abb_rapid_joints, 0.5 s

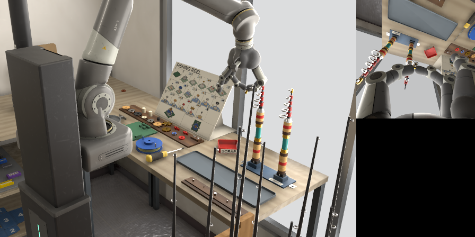R joints 2 17 -29 101 -141 -64 56, 588 -209 361, 25 5 -97, -19 98 0, 1, tips 0 -15 158, 30 95 176, 0 9 160, -30 102 174. Torso joints 796. Base. Camera -612 -1038 856, 66 64 -39, 70 -71 1
MoveAbsJ [1.8,16.8,-28.7,100.8,-140.9,-63.9,56.3], vmax, fine, tool0;
g_MoveTo 1.3;
Set_thumb [0.0,-15.5,158.3];
Set_index [30.3,94.6,176.0];
Set_middle [0.0,9.1,160.1];
Set_ring [-30.3,102.2,173.9];
Set_torso [795.7];
Set_base [0.0,0.0,0.0];

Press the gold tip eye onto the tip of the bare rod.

MoveAbsJ [5.4,26.1,-25.1,81.8,-136.4,-75.2,64.5], vmax, fine, tool0;
g_MoveTo 0.0;
Set_thumb [0.0,-10.0,155.2];
Set_index [30.3,94.3,176.1];
Set_middle [0.0,0.8,155.3];
Set_ring [-30.3,107.6,170.2];
